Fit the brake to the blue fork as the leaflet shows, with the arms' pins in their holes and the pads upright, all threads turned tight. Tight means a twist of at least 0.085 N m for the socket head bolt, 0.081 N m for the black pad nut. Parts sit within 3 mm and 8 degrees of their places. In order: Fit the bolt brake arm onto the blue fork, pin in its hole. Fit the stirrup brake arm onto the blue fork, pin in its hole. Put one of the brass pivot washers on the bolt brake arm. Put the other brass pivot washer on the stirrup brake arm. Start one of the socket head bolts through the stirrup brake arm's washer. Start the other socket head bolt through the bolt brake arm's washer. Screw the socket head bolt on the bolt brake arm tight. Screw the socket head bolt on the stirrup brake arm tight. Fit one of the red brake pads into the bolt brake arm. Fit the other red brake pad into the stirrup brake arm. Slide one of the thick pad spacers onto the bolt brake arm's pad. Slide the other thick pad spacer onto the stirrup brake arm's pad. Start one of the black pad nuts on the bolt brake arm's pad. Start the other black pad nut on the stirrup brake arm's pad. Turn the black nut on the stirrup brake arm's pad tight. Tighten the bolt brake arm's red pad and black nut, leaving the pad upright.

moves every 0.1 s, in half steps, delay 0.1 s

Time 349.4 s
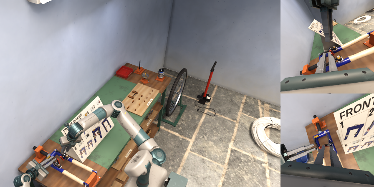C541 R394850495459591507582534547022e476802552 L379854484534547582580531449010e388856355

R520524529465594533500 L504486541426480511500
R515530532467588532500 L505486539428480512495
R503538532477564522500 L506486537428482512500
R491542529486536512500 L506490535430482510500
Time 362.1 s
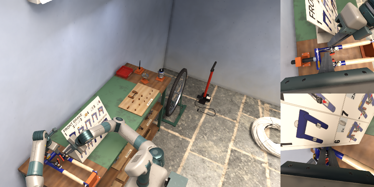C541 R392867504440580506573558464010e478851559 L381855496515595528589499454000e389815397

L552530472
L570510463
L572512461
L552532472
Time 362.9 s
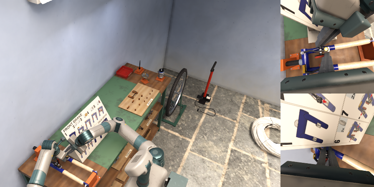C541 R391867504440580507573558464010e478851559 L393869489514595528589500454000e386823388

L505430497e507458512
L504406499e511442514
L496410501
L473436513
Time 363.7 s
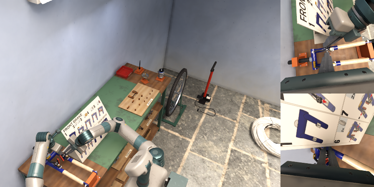C541 R391867504440580507573558464010e478851559 L386853493515595528589499454000e389813394

L476508510
hold
hold
hold
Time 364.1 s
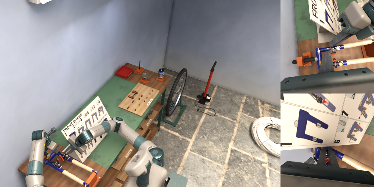C541 R391867504440580507573558464010e478851559 L379855496515595528589499454000e389814398

L502526499
L507550496
L530552484
L553530470
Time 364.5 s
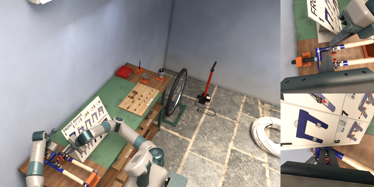C541 R391867504440580507573558464010e478851559 L380858496514595528589500454000e389816397

L570510463
L572510461
L552532474
L527550485
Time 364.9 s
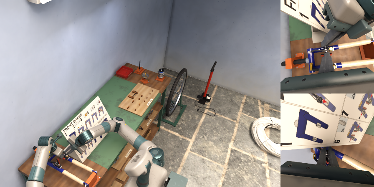C541 R391867504440580507573558464010e478851559 L390863491514595528589501454000e387819390

L507548496
L498524499
L500472500
L503430497
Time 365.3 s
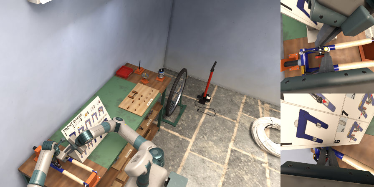C541 R391867504440580507573558464010e478851559 L392870490514595528589500454000e386823388

L505406497
L496410501
L473436513
L451462525
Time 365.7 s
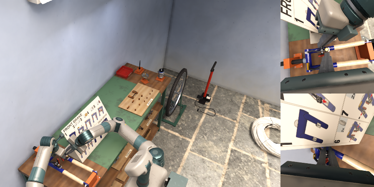C541 R391867504440580507573558464010e478851559 L392857489514595528589500454000e387816389

L434492532
L433512534
L454540522
L483558507
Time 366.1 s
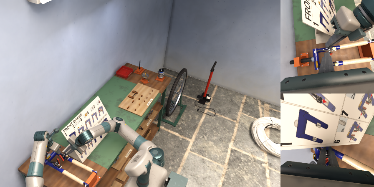C541 R391867504440580507573558464010e478851559 L383854495515595528589499454000e389814396

L521550487
L550528471
L570510463e489502453
L574510462e491500460
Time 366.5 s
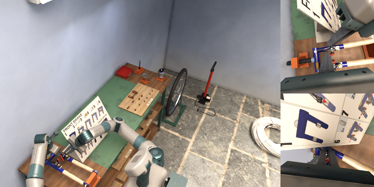C541 R391867504440580507573558464010e478851559 L383862494514595528589500454000e388819394

L552532474e493514475
L527550485e493532488
L506548495
L500524500
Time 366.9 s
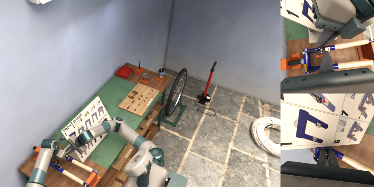C541 R391867504440580507573558464010e478851559 L392866489514595528589501454000e386821388

L501474498
L505432497
L503406497
L496408501
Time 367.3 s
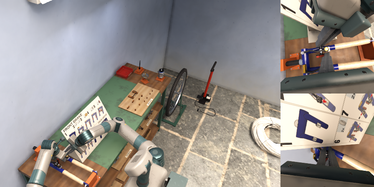C541 R391867504440580507573558464010e478851559 L392866489514595528589500454000e386820388

L473436513
L451464525
L433492534
L433508534
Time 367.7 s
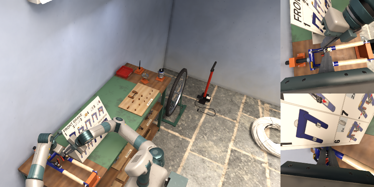C541 R391867504440580507573558464010e478851559 L389853491515595528589500454000e388814392

L453512523
hold
hold
hold
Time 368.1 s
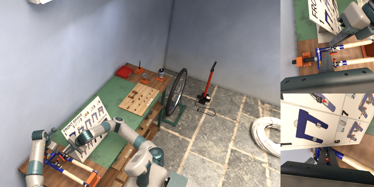C541 R391868504440580507573558464009e478851559 L380855496515595528589499454000e389814398

L503526497
L507548496
L528550483
L550528471
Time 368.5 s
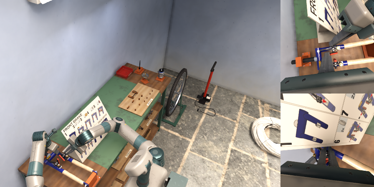C541 R391868504440580507573558464009e478851559 L380858496514595528589500454000e389816397

L570512461
L583524460
L568554468
L533574487
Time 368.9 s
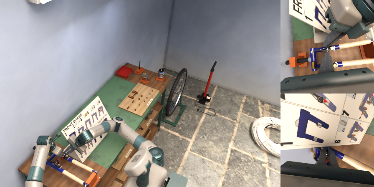C541 R391867504440580507573558464009e478851559 L388860491513595530589502455000e387818389

L507560498497500497500
L498528501
L502478499
L505434497
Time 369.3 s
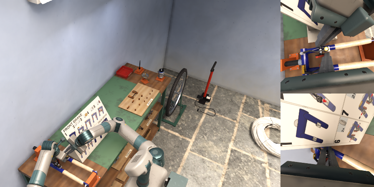C541 R391867504440580507573558464009e478851559 L392870489514595528589500454000e386823388

L504406499
L498408501
L475434513
L451462525
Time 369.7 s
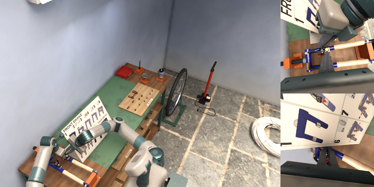C541 R391868504440580507573558464009e478851559 L392857490514595528589500454000e387817389

L434494532
L433512534
L454540522
L483558507
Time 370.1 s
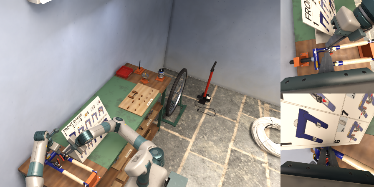C541 R391868504440580507573558464009e478851559 L383854495515595527589499454000e389814396

L521552487e490528476
L550528471
L570508463
L574510462
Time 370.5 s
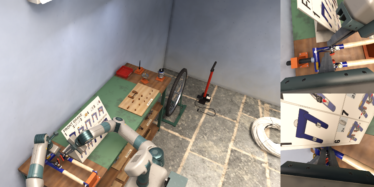C541 R391868504440580506573558464009e478851559 L383862494515595528589500454000e388818394

L554534472
L527552485
L509550497
L500530500
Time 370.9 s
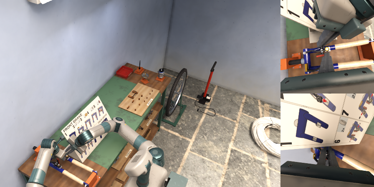C541 R391868504440580507573558464009e478851559 L392866489514595528589501455000e386821388

L502498499
L505462497
L502432499
L498412501498500499540
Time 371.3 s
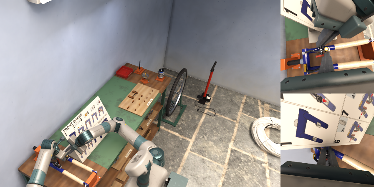C541 R391868504440580507573558464009e478851559 L392865489514595528589500454000e386821388

L480444511500500500540
L468482517500500500539
L468506515
hold
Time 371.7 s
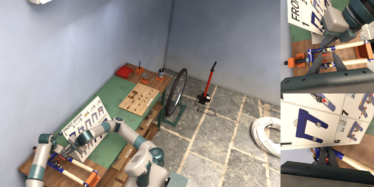C541 R391868504440580507573558464009e478851559 L390855491515595528589500454045e388815391

L496500501
hold
hold
hold
hold
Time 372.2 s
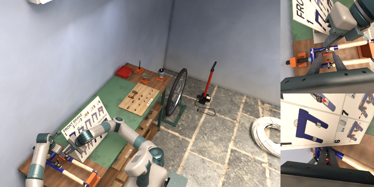C541 R391868504440580507573558464009e478851559 L387856492514595528589500454045e388815392

L514500494500500500460
L527504487499498502460
L534514485499498502469
L529524486
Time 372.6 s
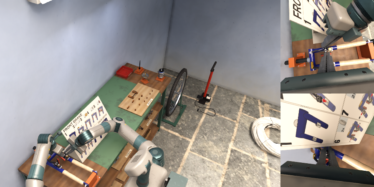C541 R391868504440580507573558464009e478851559 L390857491514595527589500455000e388815391

L517536491
L507544496
L502548499
L502546499
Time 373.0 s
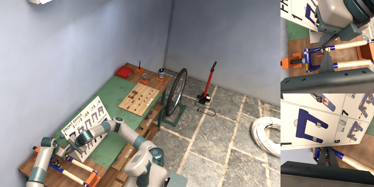C541 R391868504440580507573558464009e478851559 L392863490513595527589500455000e387819389

L502538499
L501530498
L498532499
L498528501
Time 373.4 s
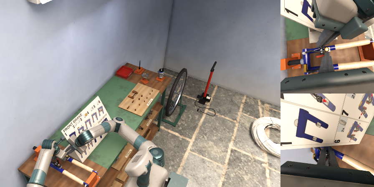C541 R391868504440580507573558464009e478851559 L392866490513595529589502455000e386821388

L501502498
L502472499
L500444500
L495424503e510454516
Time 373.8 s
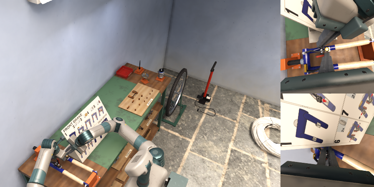C541 R391868504440580506573558464009e478851559 L392865490514595528589500455000e386821388

L483438507e510462522
L471462512
L473486513
L483494509500500500540
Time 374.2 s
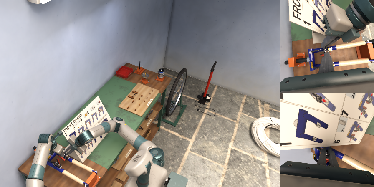C541 R391868504440580507573558464009e478851559 L389855491514595527589500455000e388815391

L493500502502500501540
L498500499502500501540
L501500498502500501515
hold
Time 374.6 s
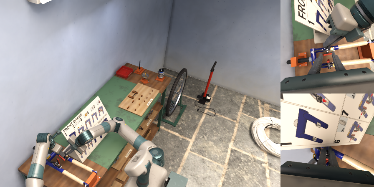C541 R391868504440580507573558464009e478851559 L387855492514595528589500455046e388815392

hold
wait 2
R502498499507500517500
R500498500517500534500
R500496500523500549500
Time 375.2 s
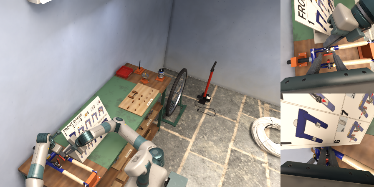C541 R391868504436577509570562465009e478851559 L387855492514595528589500455046e388815392

R500496500523498547500
R502498499517498532500
hold
hold
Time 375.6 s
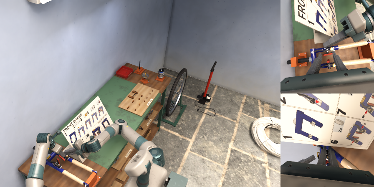C541 R391867504419556517551582474009e483859561 L387855492514595528589500455046e388815392

hold
hold
L496512501
L491526502498500499500
L491538502
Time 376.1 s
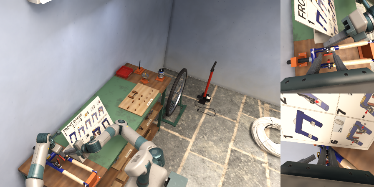C541 R391867504419556517551582475009e483860561 L386856493514595528589500455046e388815392

L496542501
L500540500
L501532498
L503520497
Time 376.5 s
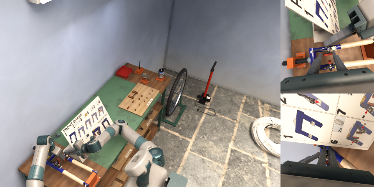C541 R391867504419556517551582475009e483860561 L385864493514595527589499455046e387819393

L506508495
L510496495
L512486493
L514480494
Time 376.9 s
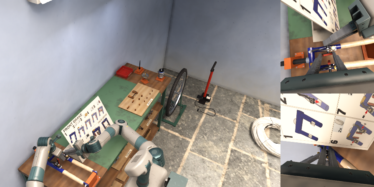C541 R391867504419556517551582475009e483860561 L386865492514595527589500455046e387820392

L516478494
L521478494
L521478492
L516488496
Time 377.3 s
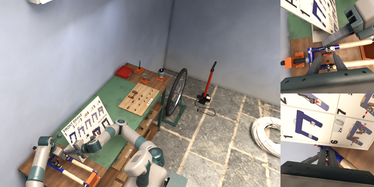C541 R391867504419555517551582475009e484860562 L387863492513595527590500456047e387819391

L508496500500502500489
L501504502
L501508504
L501512502
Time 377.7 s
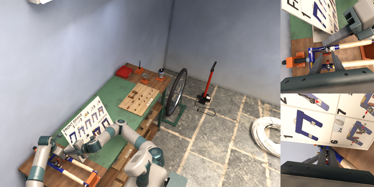C541 R391867504419556517551582475009e483860562 L387862492513595528590501456037e387818391

L503510503499502498463
hold
hold
hold
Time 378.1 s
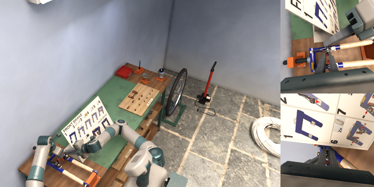C541 R391867504419555517551582475009e483860561 L386862493513595528590500456012e387818392

hold
hold
L506514500498502501510
L506514500499502502506
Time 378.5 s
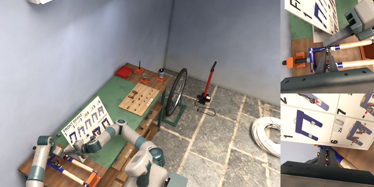C541 R391867504419555517551582475009e483860561 L387862492514595528590500456012e387819392

hold
hold
L502496499500500500500
hold
L502498499500500500482
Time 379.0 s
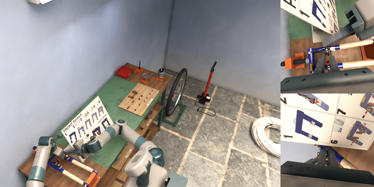C541 R391867504419555517551582475009e483860561 L387864493513595528589500455018e387819392

hold
hold
hold
hold
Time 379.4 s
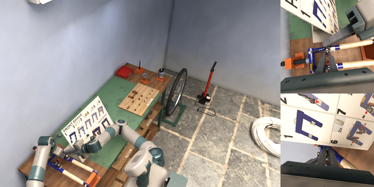C541 R391867504418555517551583475009e483860561 L387864493514595527590500455012e387819392

hold
R502502499491500481500e490474499
R504502499482500463500
R505504497474500448500
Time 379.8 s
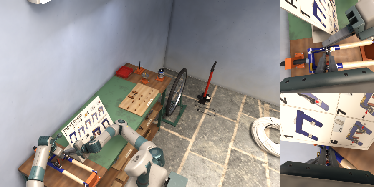C541 R391867504419557517552582474009e483859561 L387864493514595527590500455011e387819392

R505504497472500446500
R505502497474502446500
R505502497476500449500
R505500497484500464500
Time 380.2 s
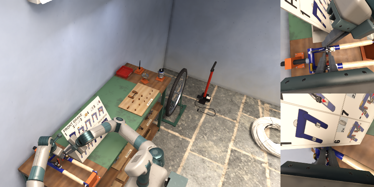C541 R391868504441581505574556464010e478851559 L387864493514595527590500455011e387819392

hold
hold
hold
hold
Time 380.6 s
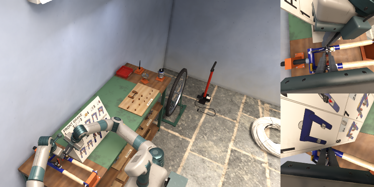C541 R392868504455589499582541460010e474848557 L387864493514595527589500455011e387819392

R502498499500502500510 L501498498500500500510
R502498499500502500507
hold
hold
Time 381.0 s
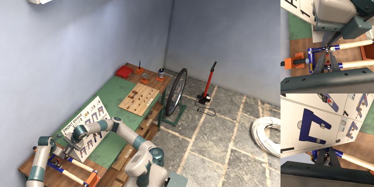C541 R392868503455589500582541460017e474848557 L387864492514595527589500455021e387819392

hold
L502498499499500502492
hold
hold
R502498499505500510500
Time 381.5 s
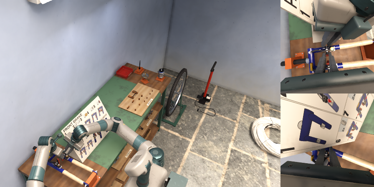C541 R392868504455589500582541459017e474848557 L387864493513595527589500455013e387819392

R500498500513500527500
R500498500521500542500
R500496500524498551500
R500494500526498554500
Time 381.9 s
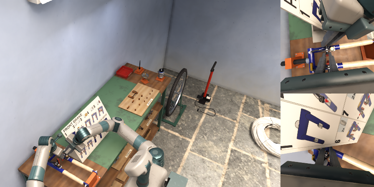C541 R391868504444583505576553462017e477850559 L387864492513595527589500455013e387819392

R500496500526498554500e537544517
R501494498522500544500
R501496496512500529500
R501496496505500512483 L502498499500500500487
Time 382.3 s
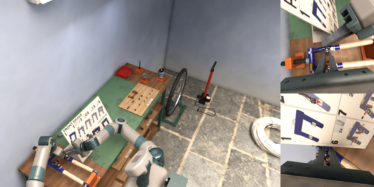C541 R391868504422560516556579473017e483857562 L387864493513595527589500455013e387819392

hold
hold
R502500499
R502502499495500490500
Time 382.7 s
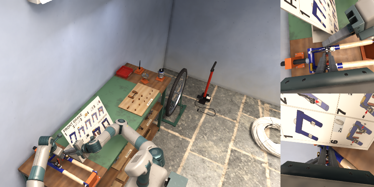C541 R391867504418555517551582475009e484859562 L387864493514595527589500455011e387819392

R502502499488500471500
R504504499480500456500
R505504497474500446500e469452486
R505504497474502446500
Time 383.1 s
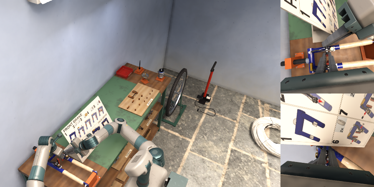C541 R391867504429569512564571469010e481855561 L387864493514595527589500455011e387819392

R505502497474502446500
R505500497480502456500
R505498497487500475500
hold
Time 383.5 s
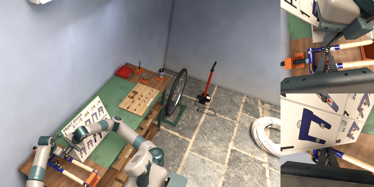C541 R392868504453588500581543460010e475848558 L387864493514595527589500455011e387819392

R502498499498500499500
hold
hold
R502498499500500500510 L501498498502500501513
R502498499500500500507
